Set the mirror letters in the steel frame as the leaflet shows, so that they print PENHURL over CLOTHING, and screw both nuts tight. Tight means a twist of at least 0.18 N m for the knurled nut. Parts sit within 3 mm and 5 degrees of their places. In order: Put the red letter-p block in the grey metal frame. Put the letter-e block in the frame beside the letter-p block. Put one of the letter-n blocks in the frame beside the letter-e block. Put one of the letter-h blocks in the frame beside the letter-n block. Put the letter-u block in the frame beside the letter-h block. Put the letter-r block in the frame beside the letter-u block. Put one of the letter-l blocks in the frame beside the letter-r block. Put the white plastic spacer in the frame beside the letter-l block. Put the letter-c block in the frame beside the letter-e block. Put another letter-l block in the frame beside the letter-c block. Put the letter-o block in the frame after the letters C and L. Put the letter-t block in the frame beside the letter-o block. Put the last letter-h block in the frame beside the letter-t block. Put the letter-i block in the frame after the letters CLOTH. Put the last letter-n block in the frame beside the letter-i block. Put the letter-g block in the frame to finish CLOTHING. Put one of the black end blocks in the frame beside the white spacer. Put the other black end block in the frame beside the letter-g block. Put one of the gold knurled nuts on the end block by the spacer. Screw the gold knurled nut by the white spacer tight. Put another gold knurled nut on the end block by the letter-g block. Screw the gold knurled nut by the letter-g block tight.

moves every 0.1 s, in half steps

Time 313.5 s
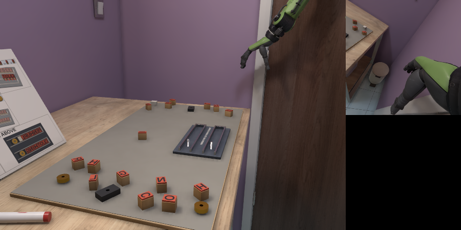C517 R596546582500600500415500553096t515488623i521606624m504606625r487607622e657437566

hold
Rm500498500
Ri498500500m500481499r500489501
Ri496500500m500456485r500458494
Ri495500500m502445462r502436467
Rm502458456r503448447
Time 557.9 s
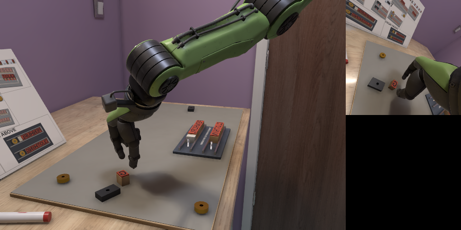C517 R476567383506600507440498580018t515524624i515570625m507543574r490540566e547494398

R485530500493500498500
R492528500493500498500
R498524501494500500500t500503500i500496500
R500518500t500504500
R500510500498500501500i500495500
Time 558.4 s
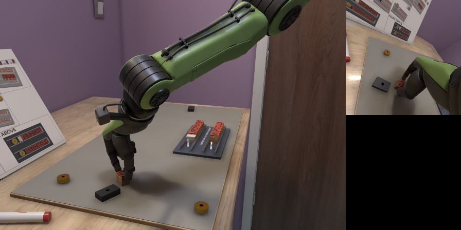C517 R474574383508600502440503580014t516526624i515568625m507543574r490540566e546493392

R500504500t500503500i500495500
R500502500t499503500i500495500
R500502500500500500500i500497500
Rt500503500i500496499
Rt501510497i502489496m500500498r500500498
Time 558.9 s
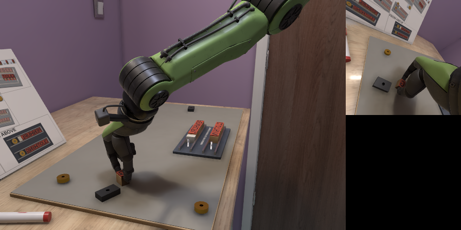C517 R474575383508600501440504580011t515528624i515564626m507543574r490540566e546492392

Rt502517494i503482493m500500497r500500497
R500498500t502519494i503481494m500500497
R500490500t502519494i503482494m500500497r500500497
R500480500504500501500m500500497r500500497
R500464500507500502500m500500497
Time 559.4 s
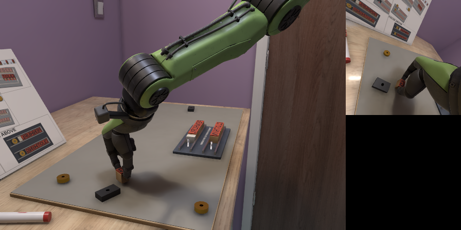C517 R474573383508600502440503580009t515529624i516562625m507543570r490540561e546493393

R499450504509500504500m500500497r500500497
R496450524509496512500
R496458547510492522500m500500497r500501497
R504472561509486527500
R516480566509482525500m500500497r500501498
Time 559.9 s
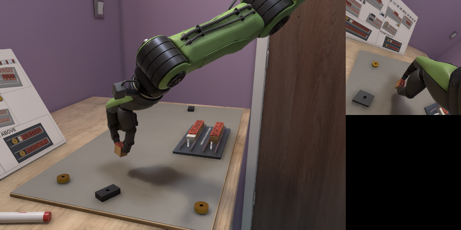C517 R473562393491599511435486575009t515529624i516563625m507544565r490541557e549494411

R536492567509478518500
R557498566509478512500
R575504563512478505500t503519494m500501499r500501499
R586502560512476499500
R597500553511474495500
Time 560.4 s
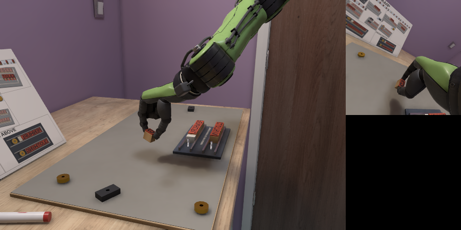C517 R487561408481597516424475560009t516529624i516563625m507544563r490542556e555487439

R602496547508472492500
R604496542503472489500
R604498541500472484500
R602508541494472479500
R595516547491476475500
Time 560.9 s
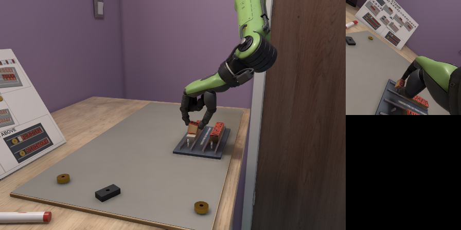C517 R516560421490599513408486536009t516529624i516563625m507544563r490543556e556467457

R579526549489482474500
R561532544489488474500
R535534530491494482500
R515530519495498489500
R506522509
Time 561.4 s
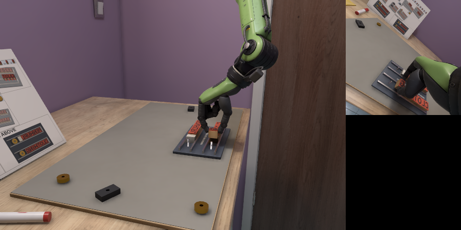C517 R527567429505600506404503529009t516529624i516563625m507544563r490543556e556458462

R503514503
hold
hold
hold
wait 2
R501502504498504501500
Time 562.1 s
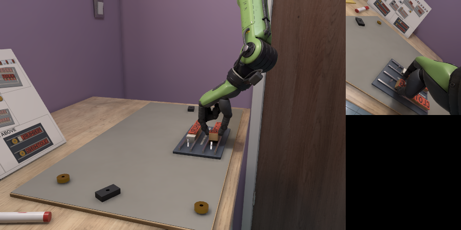C517 R527569429505600506404503529009t516529624i516563625m507544563r490543556e558461462

R499504504
R499504504500504500500
R501506502
R501508502
R500510500
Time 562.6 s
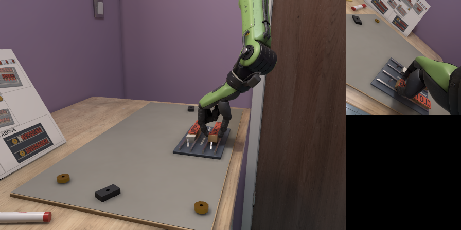C517 R527571430505600505405503532009t516529624i516563625m507544563r490543556e560462463

R501512502
R501512502
R501508502500500500500
R501504502
R501502502500500500500
